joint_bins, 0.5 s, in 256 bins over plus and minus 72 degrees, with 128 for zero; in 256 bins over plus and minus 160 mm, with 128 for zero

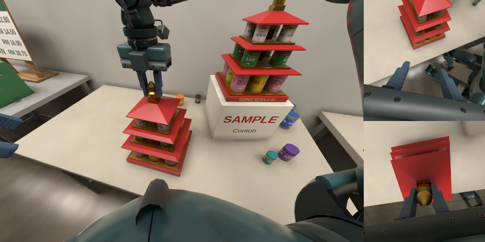R joints 134 5 -116 81 -43 82 84, 432 15 1015, 0 0 -100, -38 -93 0, 29. L joints 121 85 -72 134 -50 91 1, 274 232 1056, 25 -43 -87, -87 -50 0, 60. Torso joints 268. Base. Head -10 44. Camera 110 -14 1200, 71 -12 -69, -17 -99 0

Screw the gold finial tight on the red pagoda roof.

140 120 110 128 148 119 216 37 128 128 128 128 128 128 128 138 128 128 128 128 128 128
